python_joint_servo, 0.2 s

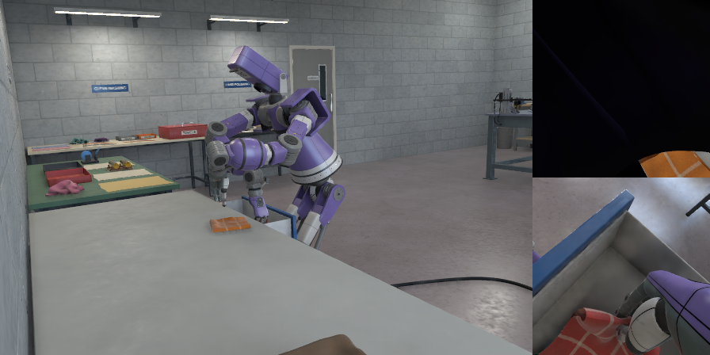R joints 106 -12 -130 94 70 -49 22, 273 99 702, 5 -52 -85, -7 85 -52, 0, tips 13 49 120, 23 56 126, 4 59 126, -13 51 122. L joints 83 43 -40 57 -85 107 80, 516 309 888, -2 -5 -100, 33 94 -5, 47, tips 15 -16 124, 21 -77 126, 4 -78 125, -12 -78 122. Torso joints 416. Base. Camera 1126 1773 1257, -47 -86 -18, -87 48 -5
right.servo_j([1.847, -0.211, -2.274, 1.635, 1.228, -0.854, 0.385])
right.gripper.move(0.000)
right.move_thumb(0.013, 0.049, 0.120)
right.move_index(0.023, 0.056, 0.126)
right.move_middle(0.004, 0.059, 0.126)
right.move_ring(-0.013, 0.051, 0.122)
left.servo_j([1.456, 0.750, -0.690, 0.990, -1.481, 1.868, 1.391])
left.gripper.move(0.047)
left.move_thumb(0.015, -0.016, 0.124)
left.move_index(0.021, -0.077, 0.126)
left.move_middle(0.004, -0.078, 0.125)
left.move_ring(-0.012, -0.078, 0.122)
torso.move(0.416)
base.move(0.000, 0.000, 0.000)

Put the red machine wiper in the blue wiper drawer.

right.servo_j([1.829, -0.211, -2.270, 1.619, 1.216, -0.852, 0.383])
right.move_thumb(0.019, 0.071, 0.108)
right.move_index(0.020, 0.035, 0.116)
right.move_middle(0.005, 0.047, 0.120)
right.move_ring(-0.013, 0.050, 0.121)
left.move_middle(0.004, -0.077, 0.126)
